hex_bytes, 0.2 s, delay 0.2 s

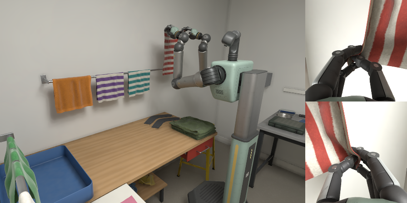R 278 -117 1789, -76 -30 58, 24 -95 -18, 0, tips 0 -5 145, 23 -8 142, 0 8 149, -23 -12 139. L 126 -117 1654, -46 -31 83, -15 95 27, 0, tips 0 -3 141, 23 7 142, 0 -13 151, -23 11 139. Base. Camera 1550, 0 30 95, 100 -1 0

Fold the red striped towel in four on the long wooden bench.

800800800800800800FFF800800800800800800800800800800800800800800800800800800FEC800800800800800800800800800800800800800800800
